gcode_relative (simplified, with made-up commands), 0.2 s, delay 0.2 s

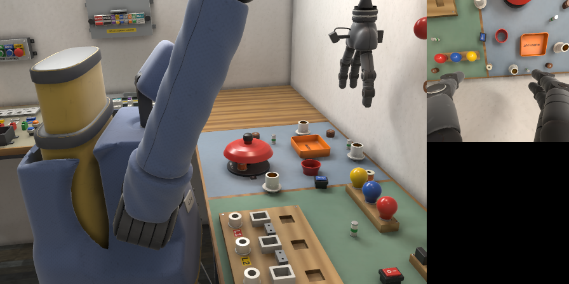R 618 30 254, 0 0 -100, 0 100 0, 139, tips 0 -82 177, 15 80 179, -15 80 179. Base. Camera 261 -1014 571, -3 92 -40, 100 1 -4

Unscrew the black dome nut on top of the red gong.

G91 G1 X-11.7 Y30.6 Z-22.1 A-0.2 B0.0 C-0.3 S114.4
M100 (thumb) 0.0 3.3 0.3
M100 (index) 0.0 -6.5 0.2
M100 (middle) 0.0 -6.5 0.2
